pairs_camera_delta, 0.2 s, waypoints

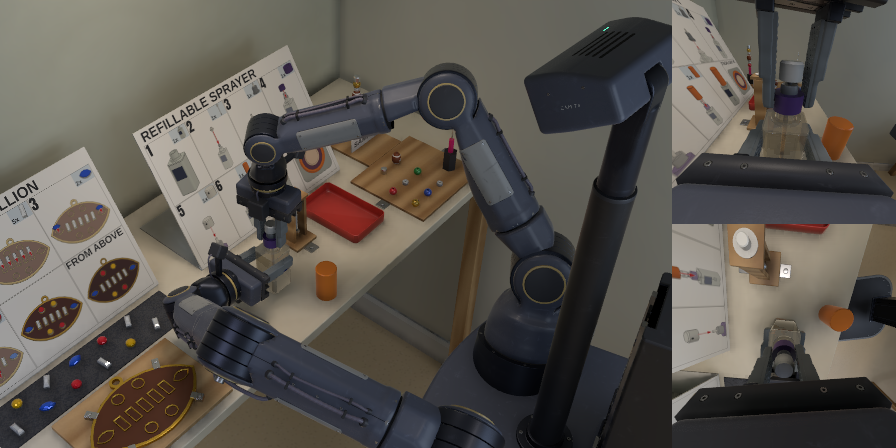R -120 23 1587, -1 74 67, 87 33 -36, 31. L -116 60 1628, 64 -41 65, 76 44 -48, 49. Base. Camera 1214, 0 -74 -67

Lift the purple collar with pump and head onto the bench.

R: position x=+0 y=+0 z=+0 rotation rx=+0.0 ry=-20.3 rz=-19.3 grip=-30 | L: position x=+0 y=+1 z=+0 rotation rx=-0.3 ry=-0.1 rz=+0.1 grip=-9 | base forward=+0 left=+0 turn_left=+0.0
